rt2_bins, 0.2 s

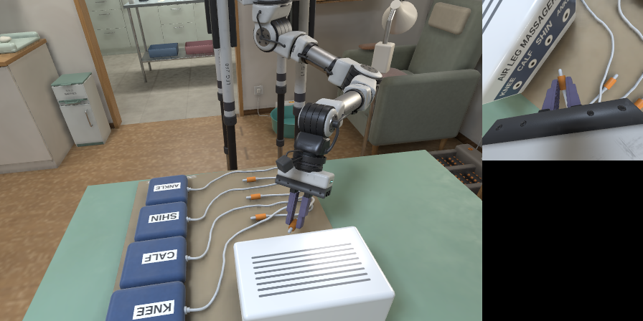R 872 -119 73, 34 -29 -90, -69 -72 -3, 14. Base. Camera 1332 -296 574, -82 12 -57, 18 98 -6

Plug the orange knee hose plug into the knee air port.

0 130 139 128 127 129 157 255 128 128 128
